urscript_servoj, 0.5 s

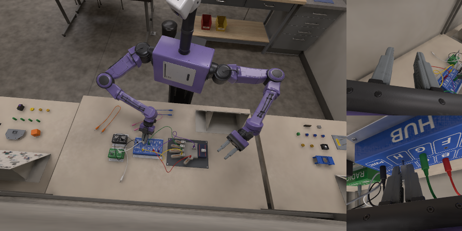R joints 73 40 69 117 -9 86 -103, 491 -107 870, 69 -1 -72, 1 100 0, 10. L joints 67 107 107 123 -15 -20 115, 514 351 1173, 81 -54 -24, -55 -83 0, 36. Torso joints 820. Base. Camera 808 138 1960, -46 -9 -88, -30 95 6
servoj([1.2656, 0.6931, 1.2076, 2.0428, -0.1636, 1.4954, -1.7940]) # right
rq_move(227) # right
servoj([1.1742, 1.8687, 1.8698, 2.1517, -0.2669, -0.3534, 2.0096]) # left
rq_move(157) # left
set_torso([0.820])
set_base([0.000, 0.000, 0.0000])

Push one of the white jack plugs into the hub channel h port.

servoj([1.2237, 0.6818, 1.2084, 2.0027, -0.1899, 1.4711, -1.7776]) # right
rq_move(255) # right
servoj([1.1651, 1.8628, 1.8808, 2.1469, -0.2754, -0.3531, 2.0204]) # left
set_torso([0.819])
set_base([0.000, 0.000, 0.0003])
